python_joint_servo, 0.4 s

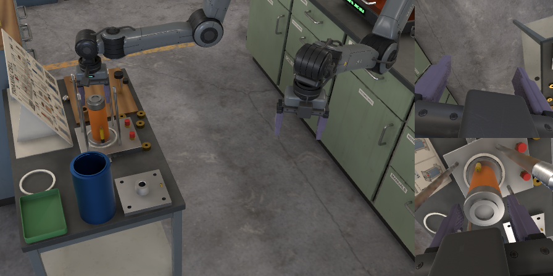R joints 4 11 69 80 6 -91 88, 192 -682 199, 0 0 -100, -30 96 0, 67. L joints 24 -12 -38 89 13 -115 27, 460 -55 380, 0 0 -100, 0 -100 0, 94. Torso joints 633. Base. Camera 1417 -209 1191, -74 -6 -67, -11 99 4
right.servo_j([0.068, 0.193, 1.206, 1.390, 0.098, -1.592, 1.530])
right.gripper.move(0.067)
left.servo_j([0.415, -0.212, -0.667, 1.547, 0.231, -2.010, 0.479])
left.gripper.move(0.094)
torso.move(0.633)
base.move(0.000, 0.000, 0.000)

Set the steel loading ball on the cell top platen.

right.servo_j([0.065, 0.194, 1.202, 1.422, 0.102, -1.626, 1.530])
right.gripper.move(0.072)
